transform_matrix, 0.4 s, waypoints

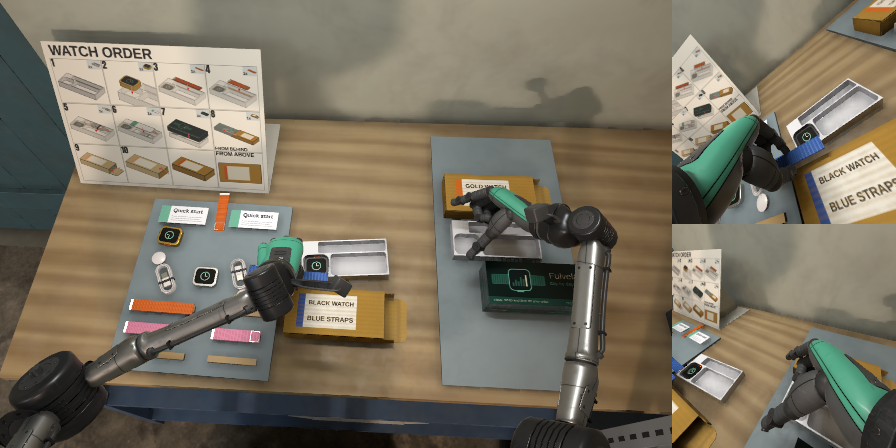R 614 -349 112, -14 63 -77, 98 20 -1, 66, tips 15 -8 124, 15 101 125, 7 43 75, -10 40 66, -22 39 60. L 523 -42 65, 1 1 -100, -100 -5 -1, 9, tips 15 -28 124, 16 -60 126, 7 -45 63, -10 -42 57, -22 -42 51. Base. Camera 186 -154 907, 47 4 -88, 6 -100 -2
right matrix: -0.148 0.980 -0.135 0.614 0.754 0.200 0.626 -0.349 0.640 -0.009 -0.768 0.112; gripper: 0.066; thumb: 0.015 -0.008 0.124; index: 0.015 0.101 0.125; middle: 0.007 0.043 0.075; ring: -0.010 0.040 0.066; little: -0.022 0.039 0.060
left matrix: 0.050 -0.999 0.009 0.523 -0.999 -0.050 0.006 -0.042 -0.005 -0.010 -1.000 0.065; gripper: 0.009; thumb: 0.015 -0.028 0.124; index: 0.016 -0.060 0.126; middle: 0.007 -0.045 0.063; ring: -0.010 -0.042 0.057; little: -0.022 -0.042 0.051
base: 0.000 0.000 0.000

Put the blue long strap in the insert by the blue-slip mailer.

right matrix: -0.148 0.980 -0.135 0.614 0.753 0.200 0.626 -0.348 0.641 -0.009 -0.768 0.112; gripper: 0.065; ring: -0.010 0.040 0.067; little: -0.021 0.039 0.059
left matrix: 0.068 -0.997 0.024 0.593 -0.998 -0.067 0.005 -0.116 -0.003 -0.024 -1.000 0.065; gripper: 0.000; thumb: 0.016 -0.040 0.121; index: 0.018 -0.049 0.122
